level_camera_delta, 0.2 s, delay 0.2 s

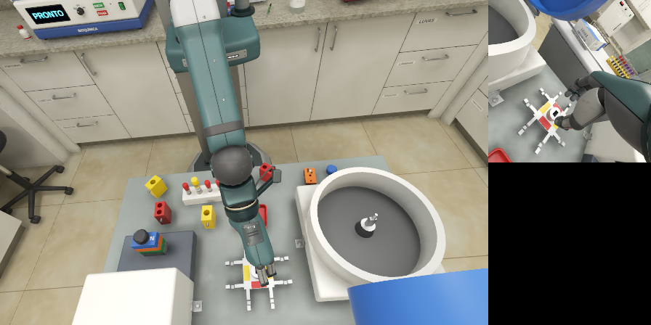R -10 557 151, -2 100 0, 26 0 -96, 47, tips 15 16 125, 24 78 126, 6 79 125. Base. Camera 669, -7 80 60, 100 8 0

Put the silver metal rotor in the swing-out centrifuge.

R499505498500508494501t500500500i500500500m500500500 B500500500
